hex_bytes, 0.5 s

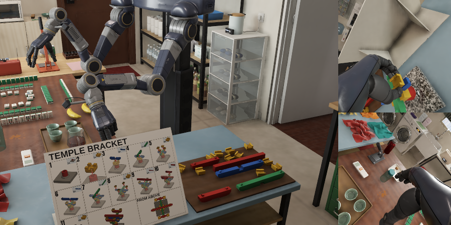R -588 519 1664, 0 100 0, -68 0 -73, 96, tips 15 -12 123, 21 106 124, 4 106 125, -13 107 122, -28 104 102. L -227 690 1207, 23 97 7, -38 3 92, 25, tips 15 -28 124, 24 -68 125, 6 -68 125, -10 -43 56, -22 -42 51. Base. Camera 837, 1 42 91, 100 -1 0

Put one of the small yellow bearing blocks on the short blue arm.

8008008008008008000008008008008008008008008008008008008008008008008017FE81C7E280D7E4E3F800800800800800800800800800800800800800800800800800800
